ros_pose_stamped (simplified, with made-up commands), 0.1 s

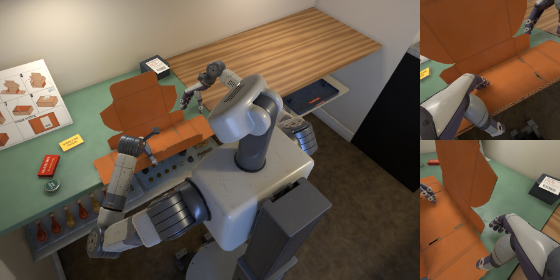R 605 -170 904, -39 32 -86, 85 48 -20, 82, tips 15 -2 125, 21 95 125, 4 95 125, -13 96 122, -27 96 106. L 487 105 881, -17 -32 -93, -98 10 15, 96, tips 16 9 122, 21 -105 124, 4 -106 125, -12 -107 121, -28 -103 103. Base. Camera -243 343 1873, 51 -38 -77, -57 -82 3
right_pose: {position: {x: 0.6052, y: -0.1699, z: 0.9044}, orientation: {x: -0.510, y: -0.820, z: -0.036, w: 0.258}}
right_gripper: {position: 0.0819}
right_thumb: {thumb_x: 0.0146, thumb_y: -0.0016, thumb_z: 0.1248}
right_index: {index_x: 0.0213, index_y: 0.0953, index_z: 0.1251}
right_middle: {middle_x: 0.0041, middle_y: 0.0953, middle_z: 0.1254}
right_ring: {ring_x: -0.0125, ring_y: 0.0958, ring_z: 0.1218}
right_little: {little_x: -0.0274, little_y: 0.0960, little_z: 0.1064}
left_pose: {position: {x: 0.4872, y: 0.1053, z: 0.8811}, orientation: {x: 0.668, y: -0.720, z: 0.061, w: 0.176}}
left_gripper: {position: 0.0960}
left_thumb: {thumb_x: 0.0156, thumb_y: 0.0085, thumb_z: 0.1224}
left_index: {index_x: 0.0207, index_y: -0.1055, index_z: 0.1242}
left_middle: {middle_x: 0.0040, middle_y: -0.1063, middle_z: 0.1254}
left_ring: {ring_x: -0.0124, ring_y: -0.1069, ring_z: 0.1213}
left_little: {little_x: -0.0277, little_y: -0.1034, little_z: 0.1028}
base: {forward: 0.0000, left: 0.0000, turn_left: 0.000}

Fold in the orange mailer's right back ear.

right_pose: {position: {x: 0.5918, y: -0.1525, z: 0.9002}, orientation: {x: -0.519, y: -0.814, z: -0.038, w: 0.258}}
right_thumb: {thumb_x: 0.0148, thumb_y: -0.0009, thumb_z: 0.1248}
right_index: {index_x: 0.0209, index_y: 0.0950, index_z: 0.1256}
right_middle: {middle_x: 0.0041, middle_y: 0.0947, middle_z: 0.1254}
right_ring: {ring_x: -0.0124, ring_y: 0.0963, ring_z: 0.1212}
right_little: {little_x: -0.0274, little_y: 0.0961, little_z: 0.1064}
left_pose: {position: {x: 0.4845, y: 0.1054, z: 0.8719}, orientation: {x: 0.669, y: -0.715, z: 0.047, w: 0.194}}
left_thumb: {thumb_x: 0.0147, thumb_y: 0.0078, thumb_z: 0.1232}
left_index: {index_x: 0.0212, index_y: -0.1063, index_z: 0.1242}
left_middle: {middle_x: 0.0040, middle_y: -0.1059, middle_z: 0.1253}
left_ring: {ring_x: -0.0164, ring_y: -0.0967, ring_z: 0.1237}
left_little: {little_x: -0.0279, little_y: -0.1046, little_z: 0.1018}
base: {forward: -0.0001, left: 0.0000, turn_left: 0.000}
